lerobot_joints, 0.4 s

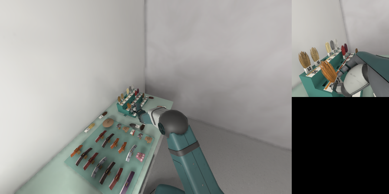R joints -50 49 93 -31 63, 512 593 104, 1 84 -54, 99 7 13, 9, tips 15 31 124, 16 65 126, 6 45 63. Torso joints 478. Base. Head 26 39. Camera 17 210 731, 70 34 -63, 43 -90 0
{"j1.pos": -49.8, "j2.pos": 48.7, "j3.pos": 93.2, "j4.pos": -30.9, "j5.pos": 62.5, "grip.pos": 10, "thumb_x.pos": 14.7, "thumb_y.pos": 30.5, "thumb_z.pos": 124.2, "index_x.pos": 15.6, "index_y.pos": 64.7, "index_z.pos": 125.6, "middle_x.pos": 6.3, "middle_y.pos": 45.0, "middle_z.pos": 62.7, "t1.pos": 477.8, "forward.pos": 0.0, "left.pos": 0.0, "turn_left.pos": 0.0, "pan.pos": 25.7, "tilt.pos": 39.1}

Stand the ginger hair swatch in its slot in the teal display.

{"j1.pos": -51.9, "j2.pos": 57.1, "j3.pos": 80.4, "j4.pos": -31.4, "j5.pos": 77.5, "grip.pos": 0, "thumb_x.pos": 15.6, "thumb_y.pos": 40.3, "thumb_z.pos": 121.8, "index_x.pos": 16.8, "index_y.pos": 54.8, "index_z.pos": 123.2, "middle_x.pos": 6.3, "middle_y.pos": 45.3, "middle_z.pos": 63.4, "t1.pos": 477.8, "forward.pos": 0.0, "left.pos": 0.0, "turn_left.pos": 0.0, "pan.pos": 25.7, "tilt.pos": 39.1}
